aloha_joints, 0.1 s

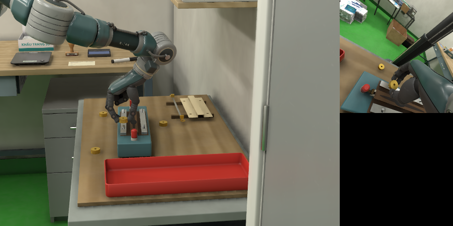R joints 66 50 -86 77 100 -102 -144, 447 -286 100, 0 1 -100, -99 15 0, 18, tips 15 28 124, 23 62 125, 6 60 125, -10 43 56, -22 42 51. Torso joints 792. Base. Camera 415 -1785 623, 10 94 -32, 99 -11 0
[1.148, 0.872, -1.500, 1.345, 1.741, -1.789, -2.515, 0.19, 0.015, 0.028, 0.124, 0.023, 0.062, 0.125, 0.006, 0.060, 0.125, -0.010, 0.043, 0.056, -0.022, 0.042, 0.051, 0.792, 0.000, 0.000, 0.000]

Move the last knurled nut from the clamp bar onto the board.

[1.143, 0.883, -1.492, 1.345, 1.753, -1.781, -2.494, 0.03, 0.015, 0.037, 0.122, 0.022, 0.057, 0.124, 0.006, 0.054, 0.123, -0.010, 0.043, 0.056, -0.021, 0.041, 0.052, 0.792, 0.000, 0.000, 0.000]
